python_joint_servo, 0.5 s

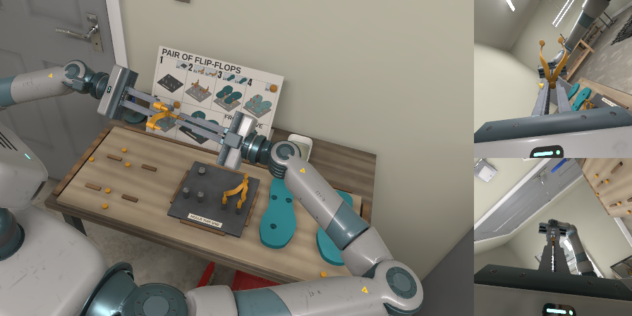R joints 75 54 -74 119 -19 28 -120, 525 -27 338, 0 100 1, -71 1 -71, 5. L joints 66 51 -60 118 -39 32 -102, 528 24 336, 0 -100 -2, -70 1 -71, 16. Torso joints 644. Base. Camera -87 -398 978, 64 24 -73, 43 -90 9
right.servo_j([1.305, 0.943, -1.284, 2.069, -0.336, 0.490, -2.094])
right.gripper.move(0.005)
left.servo_j([1.146, 0.889, -1.047, 2.066, -0.677, 0.566, -1.775])
left.gripper.move(0.016)
torso.move(0.644)
base.move(0.000, 0.000, 0.000)

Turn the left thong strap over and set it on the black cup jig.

right.servo_j([1.337, 0.959, -1.312, 2.052, -0.317, 0.529, -2.119])
right.gripper.move(0.000)
left.servo_j([1.125, 0.922, -1.015, 2.060, -0.647, 0.609, -1.797])
left.gripper.move(0.036)
torso.move(0.643)
